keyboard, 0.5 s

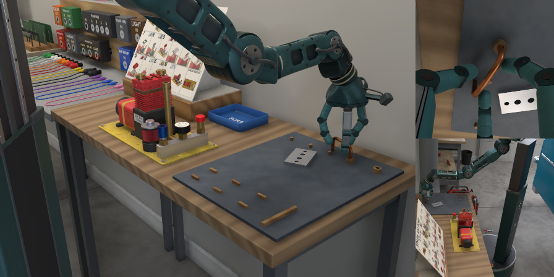R 311 427 1009, 0 100 -1, -94 0 -34, 40, tips 0 -19 151, 28 16 155, -28 16 155. Base. Camera 468, -1 38 93, 100 3 0

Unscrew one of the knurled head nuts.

> r12 x1
